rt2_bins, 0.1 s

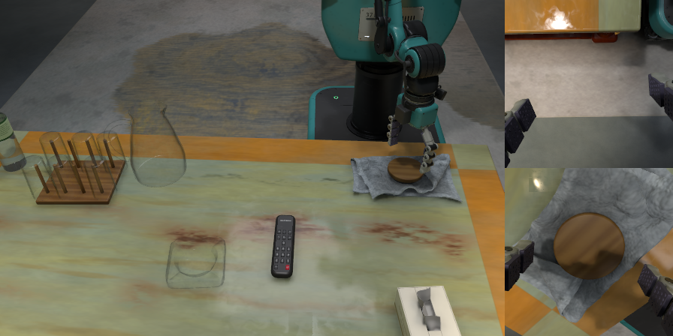R 543 14 70, 0 0 -100, -86 -50 0, 109. L 521 358 273, 5 -26 -96, -99 -17 0, 116. Camera 1517 -211 845, -76 -12 -64, -11 99 -7

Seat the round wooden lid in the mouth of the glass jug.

0 127 128 122 128 128 128 18 128 128 128 128 128 128 0
